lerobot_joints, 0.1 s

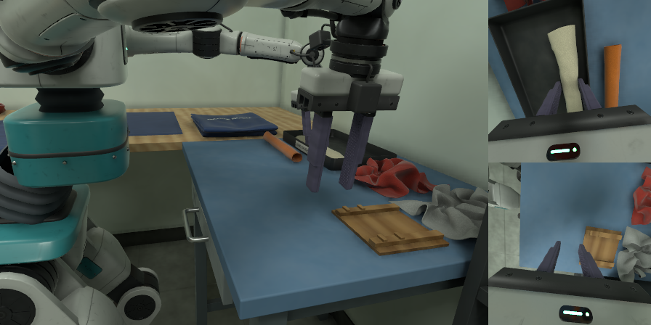R joints 105 68 -99 105 -77 88 -50, 436 -320 911, 1 14 -99, 100 -5 0, 46. L joints 94 4 -107 37 -78 76 -61, 667 102 849, 16 -1 -99, -99 4 -16, 44. Torso joints 290. Base. Camera 163 -715 1087, 30 90 -31, 95 -31 3
{"right_j1.pos": 105.1, "right_j2.pos": 67.7, "right_j3.pos": -99.0, "right_j4.pos": 104.7, "right_j5.pos": -76.9, "right_j6.pos": 88.1, "right_j7.pos": -50.2, "right_grip.pos": 36, "left_j1.pos": 94.3, "left_j2.pos": 3.9, "left_j3.pos": -107.0, "left_j4.pos": 36.7, "left_j5.pos": -78.4, "left_j6.pos": 75.5, "left_j7.pos": -60.5, "left_grip.pos": 34, "t1.pos": 290.3, "forward.pos": 0.0, "left.pos": 0.0, "turn_left.pos": 0.0}

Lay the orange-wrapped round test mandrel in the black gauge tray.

{"right_j1.pos": 105.1, "right_j2.pos": 67.7, "right_j3.pos": -99.0, "right_j4.pos": 104.7, "right_j5.pos": -76.8, "right_j6.pos": 88.1, "right_j7.pos": -50.2, "right_grip.pos": 36, "left_j1.pos": 94.6, "left_j2.pos": 3.9, "left_j3.pos": -106.9, "left_j4.pos": 36.7, "left_j5.pos": -78.4, "left_j6.pos": 75.9, "left_j7.pos": -60.6, "left_grip.pos": 34, "t1.pos": 290.3, "forward.pos": 0.0, "left.pos": 0.0, "turn_left.pos": 0.0}
